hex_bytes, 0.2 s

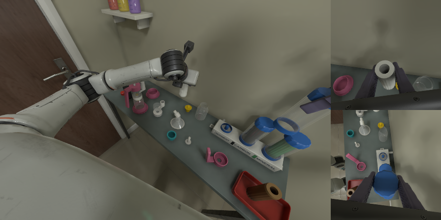R 382 198 202, -19 94 28, 83 0 56, 58. L 101 320 469, 31 68 67, 90 0 -43, 39. Base. Camera 507, 0 75 66, 100 0 0

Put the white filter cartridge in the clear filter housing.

800800800800800800A03805A347267447EA8A6C61800800800
